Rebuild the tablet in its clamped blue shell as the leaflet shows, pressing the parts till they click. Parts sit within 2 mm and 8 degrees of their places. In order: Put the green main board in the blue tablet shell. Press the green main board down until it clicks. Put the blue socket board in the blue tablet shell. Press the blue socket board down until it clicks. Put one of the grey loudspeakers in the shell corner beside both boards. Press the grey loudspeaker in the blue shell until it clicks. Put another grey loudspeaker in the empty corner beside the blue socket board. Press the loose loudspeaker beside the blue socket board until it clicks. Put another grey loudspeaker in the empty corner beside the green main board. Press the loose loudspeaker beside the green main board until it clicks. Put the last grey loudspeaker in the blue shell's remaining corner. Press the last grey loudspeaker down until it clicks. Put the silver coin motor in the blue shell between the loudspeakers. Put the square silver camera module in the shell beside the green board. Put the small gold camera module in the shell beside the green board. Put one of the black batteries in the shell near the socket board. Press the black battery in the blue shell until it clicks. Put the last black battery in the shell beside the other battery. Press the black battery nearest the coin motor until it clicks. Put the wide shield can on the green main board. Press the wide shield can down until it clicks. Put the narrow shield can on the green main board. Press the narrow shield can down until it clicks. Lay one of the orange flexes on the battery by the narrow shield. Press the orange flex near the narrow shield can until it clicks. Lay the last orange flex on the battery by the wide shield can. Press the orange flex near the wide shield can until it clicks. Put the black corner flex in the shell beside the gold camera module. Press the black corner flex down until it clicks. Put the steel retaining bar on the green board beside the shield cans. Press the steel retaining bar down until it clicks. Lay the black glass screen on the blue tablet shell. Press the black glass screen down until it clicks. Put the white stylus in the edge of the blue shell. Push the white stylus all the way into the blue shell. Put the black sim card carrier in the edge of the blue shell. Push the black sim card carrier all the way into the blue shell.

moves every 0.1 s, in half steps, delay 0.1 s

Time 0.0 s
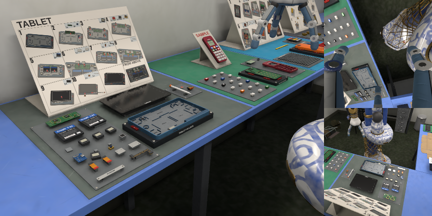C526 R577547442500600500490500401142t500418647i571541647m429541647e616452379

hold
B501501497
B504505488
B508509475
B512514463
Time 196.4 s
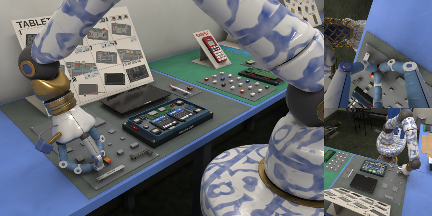C526 R464603385536593491439530574008t500488632i511506632m489506632e503494374

R502492501
R502480501
R503464504
R504454505
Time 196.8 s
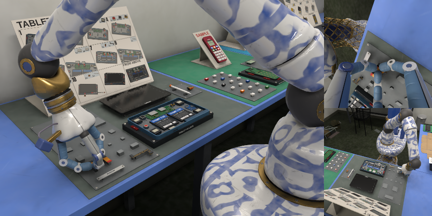C526 R464600385536593491439530574008t500488632i510505632m489506633e505492374

R515460519497498501500
R528474537
R546488563497498501500
R559496581496498503500
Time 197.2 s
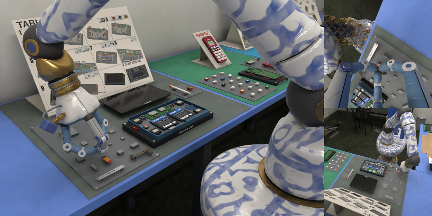C526 R468593390535593490439531573007t500488632i510505632m489506633e510487377

R571500596495498502500
R575500603495498502500
R578500604495498502500
R578500604495498502500t500502499i498500500m504498498
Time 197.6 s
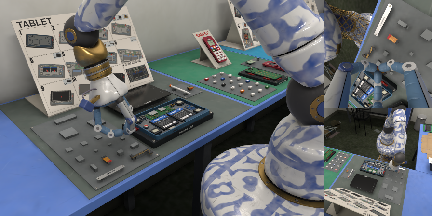C526 R483593410534593487437533570007t500488632i510505632m489506633e518484386

R577500603495498502500
R574500600
R568500590497498501500i498499499
R558500578497498501500e512508533
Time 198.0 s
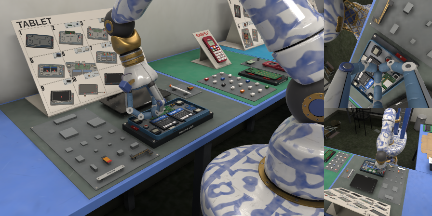C526 R499593431532593484436534568005t500489632i509505632m491505632e523484396

R545500560497498501500
R534502543
R518508525500500500500
R508514511
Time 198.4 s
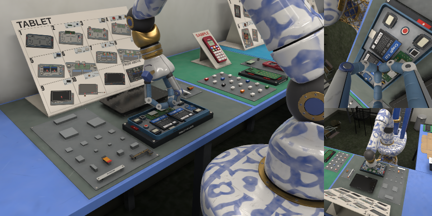C526 R507593441532593482435535567005t500489632i509505632m491505632e525485400

hold
hold
hold
R500500500
